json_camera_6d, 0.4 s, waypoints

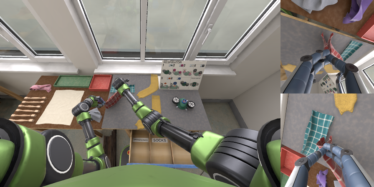R -166 -47 928, 5 34 94, 44 84 -32, 0, tips 0 -9 145, 12 -1 146, -12 2 147. L -316 81 847, 33 20 92, -28 -91 30, 0, tips 0 5 144, 12 -2 147, -12 3 145. Base. Head 0 57. Camera 1651, 0 -54 -84
{"right": {"position": [-0.166, -0.047, 0.928], "rotation": [0.897, -0.429, 0.109, 0.440, 0.837, -0.324], "gripper": 0.000, "thumb": [0.000, -0.009, 0.145], "index": [0.012, -0.001, 0.146], "middle": [-0.012, 0.002, 0.147]}, "left": {"position": [-0.316, 0.081, 0.847], "rotation": [-0.904, 0.352, 0.243, -0.275, -0.913, 0.300], "gripper": 0.000, "thumb": [0.000, 0.005, 0.144], "index": [0.012, -0.002, 0.147], "middle": [-0.012, 0.003, 0.145]}, "base": [0.000, 0.000, 0.000], "head": [0.002, 0.999]}

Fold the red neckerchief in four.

{"right": {"position": [-0.157, -0.031, 0.942], "rotation": [0.898, -0.426, 0.112, 0.439, 0.841, -0.315], "gripper": 0.000, "thumb": [0.000, 0.016, 0.130], "index": [0.012, -0.019, 0.136], "middle": [-0.012, -0.020, 0.135]}, "left": {"position": [-0.308, 0.098, 0.859], "rotation": [-0.906, 0.345, 0.244, -0.256, -0.908, 0.331], "gripper": 0.000, "thumb": [0.000, -0.018, 0.130], "index": [0.012, 0.019, 0.135], "middle": [-0.012, 0.020, 0.134]}, "base": [0.000, 0.000, 0.000], "head": [0.002, 0.999]}
